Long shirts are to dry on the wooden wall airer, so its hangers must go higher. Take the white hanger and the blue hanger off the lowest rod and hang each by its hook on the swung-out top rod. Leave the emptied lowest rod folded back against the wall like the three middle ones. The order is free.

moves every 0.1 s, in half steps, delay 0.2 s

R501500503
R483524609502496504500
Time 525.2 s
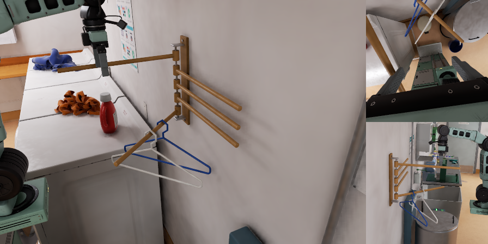C527 R435563464500600499540500408110e368526421

R522542543504508508500
R554556469511522512500
R565572471515528517460
R579586471517532521460
R587590464518536519464
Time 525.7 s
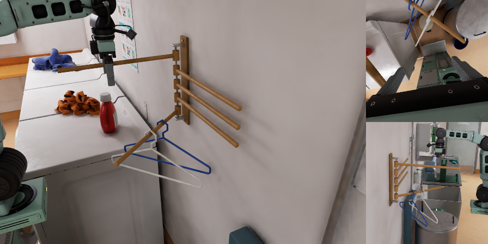C527 R439571470494600506530508405095e373526422

R585588463518536519500
R587588464518536519500
R588588465518536519500
R589588468518536519500
R592588467518534519500
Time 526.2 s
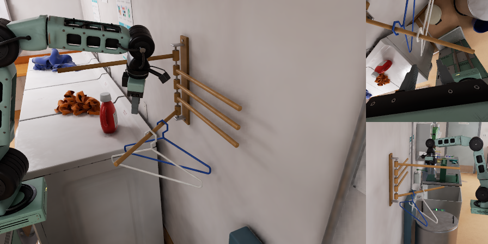C527 R460594459481594527496527404044e390529421

R592588467518534519500
R592588467518536519500
R589590468517536518500
R572598486515532517500
R548606515513524513500
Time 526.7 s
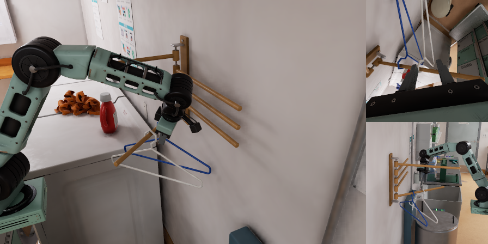C527 R484616449476584549460538416044e415541417

R524598533509516508500
R505576539
R496544531
hold
R501504506
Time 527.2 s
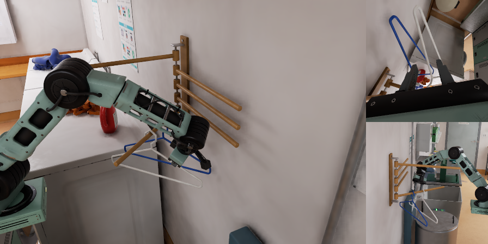C527 R492639453478577560444540427044e431553414

hold
hold
R497522519
R491544535
R488558547
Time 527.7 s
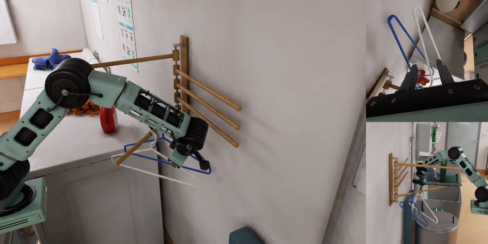C527 R491640454478577559445540427044e432554415

R488560547
R488554543
R492542530
R497524519
R499510509
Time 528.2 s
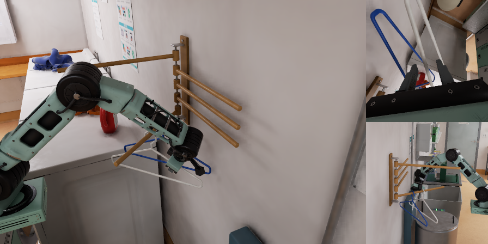C527 R488653464478577559445540427044e435557418

hold
R501502503500500500460
R503502502500500500460
R503504502500500500460
hold
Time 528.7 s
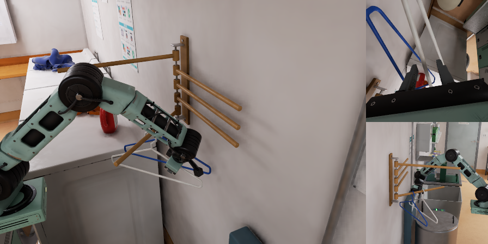C527 R487655466478577559445540427044e436558419

R502502504500500500481
R502502504
hold
hold
hold
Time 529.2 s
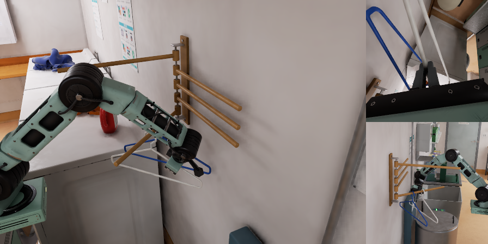C527 R488655466478577559445540427006e436558419

hold
hold
R502504504
hold
hold
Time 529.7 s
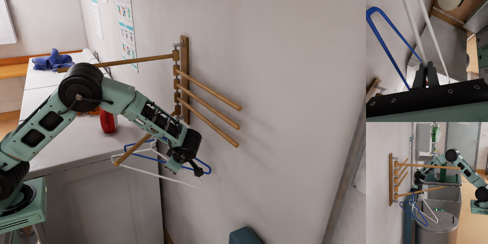C527 R488655466478577559445540427006e436558419

hold
R500490500
R497478493
R486482474500502500500
R476494450
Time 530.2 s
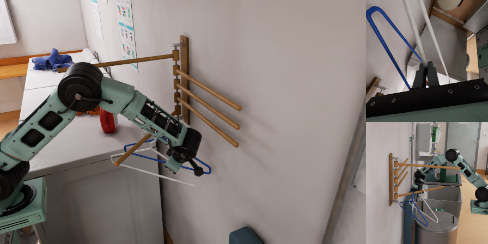C527 R487653465478577560445541427006e436558419

R462500419500504500500
R452502398500506500500
R446502387503506499500
R447502385503506499500
R446502387
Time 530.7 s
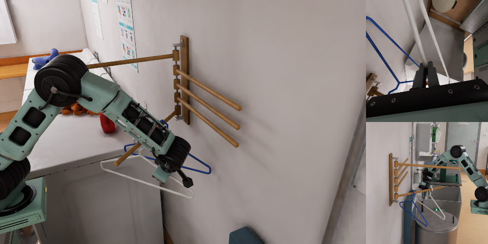C527 R478651446481577561442541430006e428551411

R445502384500504500500
R448496388502506501500
R451482393503506499500
R465444423503506499500
R482402462504504498500
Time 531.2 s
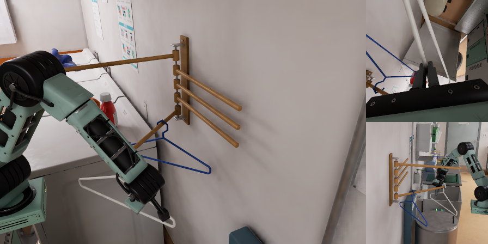C527 R463650415485576563439544434006e418545398

R496378492504504498500
R504372505504504498500
R509370516505504496500
R512372522507506497500
R517378540504510501500
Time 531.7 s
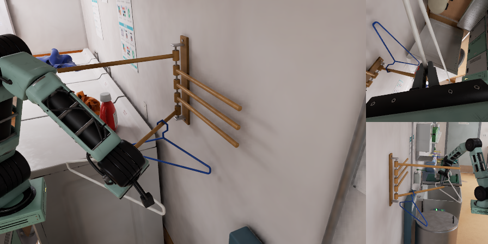C527 R460622407490574566438547438006e402535399

R524388562502516501500
R532410589499524502500
R538430605498530503500
R544450618497534505500
R543464623497536505500
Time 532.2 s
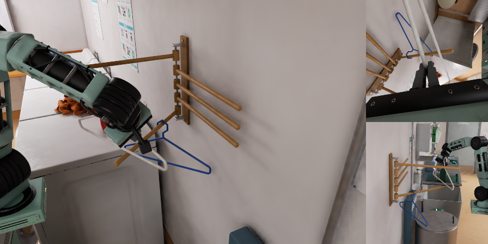C527 R465593422500573568429548449006e389529407

R542470624497536505500
R544470625497534505500
R546476625497528505500
R546484625498522503500
R549494624497516501500
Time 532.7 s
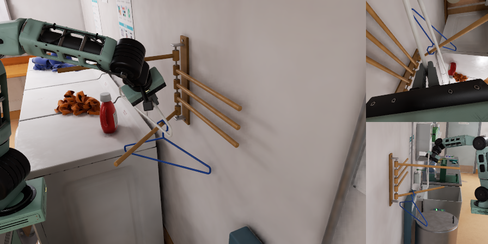C527 R476583453517576562414542472006e383528415

R547498620497510501500
R538502598500504500500
R528504569
R517504540
hold
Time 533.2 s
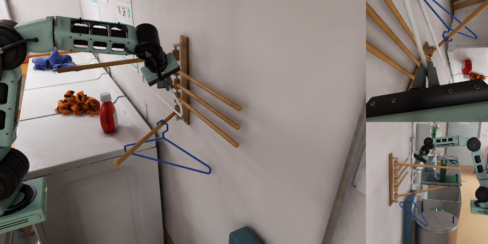C527 R487581481522578559411540480006e394531421

R502502504
hold
R502504504
hold
hold
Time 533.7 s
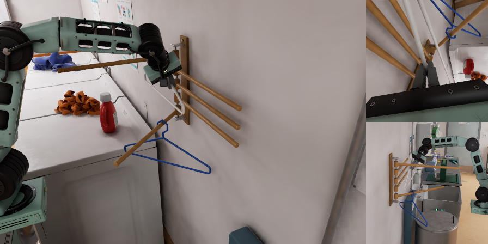C527 R488581484522577559411541480006e397532422

R504506505
R504508508
R504506508
hold
hold
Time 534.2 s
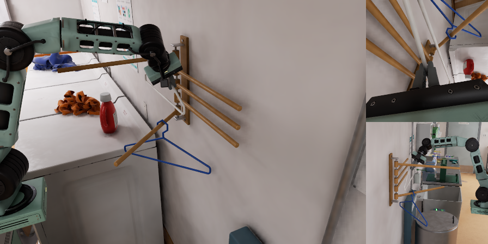C527 R489582484522577559411541480006e397532422

hold
R493504522
R485506540
R483518547
R485530540
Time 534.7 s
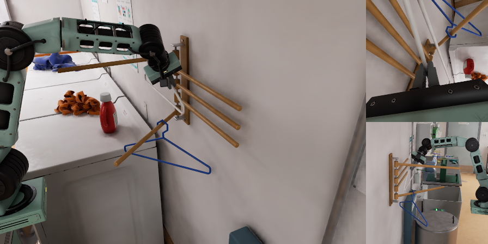C527 R488582487522577559411541480006e397532423

R484538538
R486538536
R491538528
R495536518
R499530509
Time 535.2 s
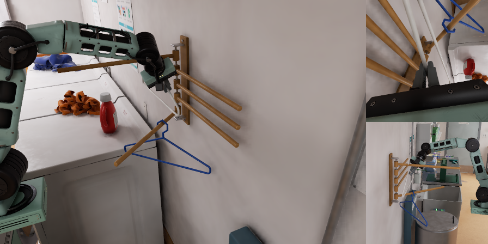C527 R483590496522577559411541480006e396532425

R501522506
R502514504
hold
hold
hold
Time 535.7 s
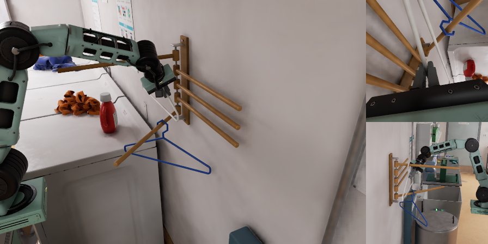C527 R483595497522577560411541480006e397532426

R502504504
R502504504498500499538
hold
R502504504
hold
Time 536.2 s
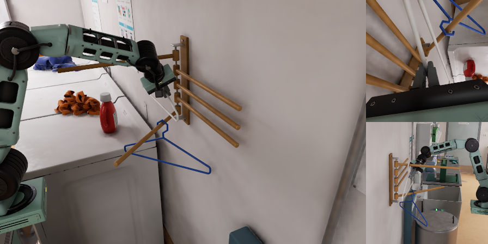C527 R483595497522577560411541480006e397532425

R502504504
hold
R499492494
R493472478
R492466451502498501500
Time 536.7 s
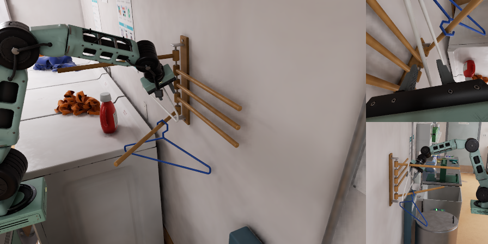C527 R483595497522577559411541480044e397532426

R499480422504492498500
R509506400505488496500
R515532395508486496500
R522550392508484496500
R523556393508484496500
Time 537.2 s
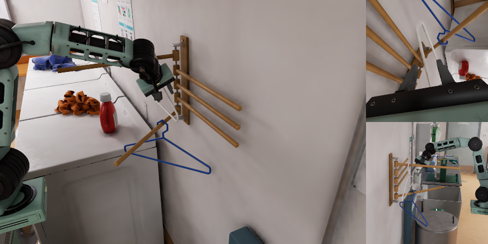C527 R482591478520575563413544476044e392530420

R524556396509482494500
R526560400511482495500
R533570414512478493500
R544586431513474492500
R552598465516470491500
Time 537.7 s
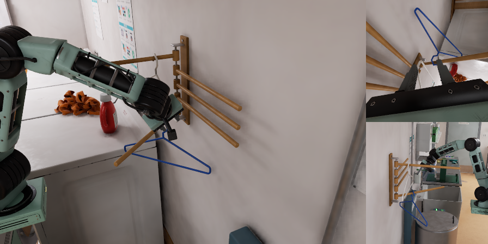C527 R488605450513568572420550467044e401533411

R557602505517470489500
R557600541517470489500
R552592566514472490500
R541586583513478492500
R529578594509486494500
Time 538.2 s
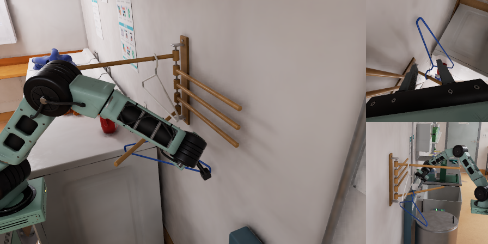C527 R501629448497556583436563456044e428552401

R516568588505492496500
R504548573
R499530545
R500514522500500500500
hold
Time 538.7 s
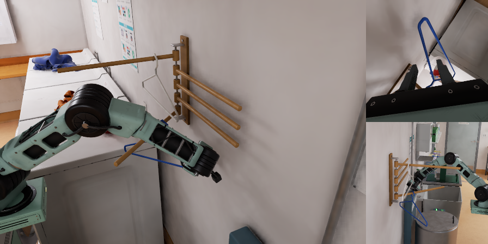C527 R506646467491551585443568453044e443568406

R502502504
hold
hold
hold
hold
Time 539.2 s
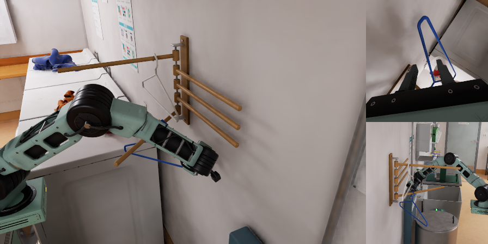C527 R506646469491551585443568453044e444569407

R502502501
hold
hold
hold
R498516525
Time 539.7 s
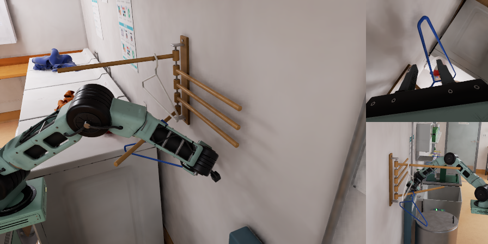C527 R506646468491551585443568453044e444569406

R494530549
R492540567498498499500
R493542565
R494536559
R497530544
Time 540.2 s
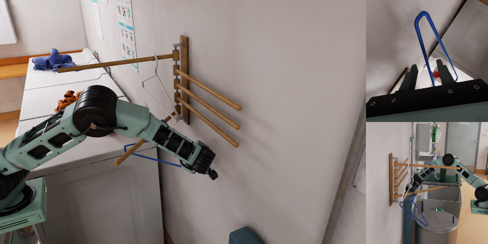C527 R504652478491552585444568453044e445571410

R499516526
R501510510
hold
R501504503500500500460
R502502504500500500460
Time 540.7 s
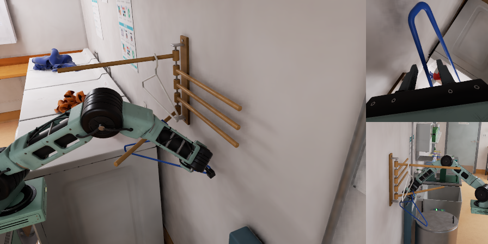C527 R503657485491552585444568452044e447574414

R502502504499500502460
hold
R502504504500500500468
hold
hold
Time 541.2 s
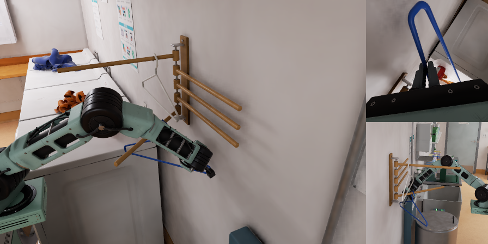C527 R503656486490552585444568452007e447574414

hold
hold
hold
hold
hold
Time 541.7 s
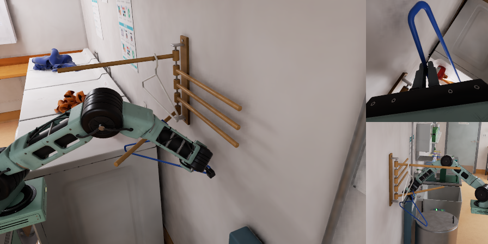C527 R503656486490552585444568453007e447574414

hold
R500492500e488480499
R498480492e482470495
R489484473e479466481
R478496447500502500500
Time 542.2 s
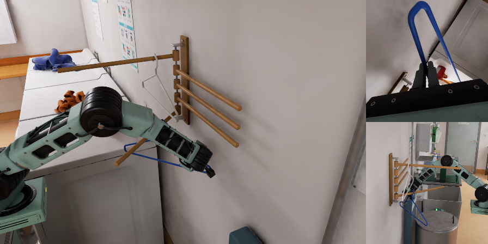C527 R503655485491552585444568453006e447574414

R462502417502504501500
R452502396
R447502385503502499500
R445502384503502499500
R447502385502504501500
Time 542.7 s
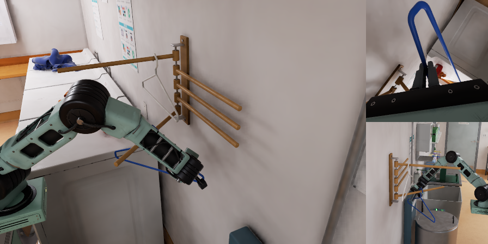C527 R494653465493551586443569454006e441565404

R449502386500502500500
R447502385501502498500
R446504382
R448504383502502501500
R447498385502504501500
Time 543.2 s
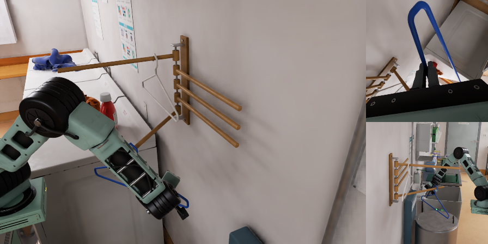C527 R479653434497550587443570458006e430558388

R449478393500506500500
R456450408498506503500
R471414439494506506500
R485388473492508504500
R491374489491508506500
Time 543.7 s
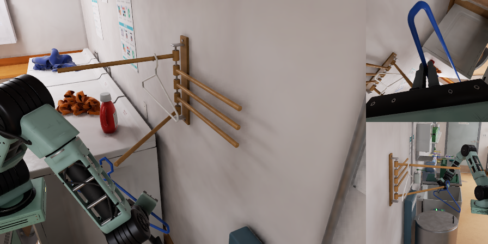C527 R465645406500550587440570460006e418552378

R493372493493510507500
R499372502493512507500
R502372516492514504500
R508388549496518502500
R517402579500524500500
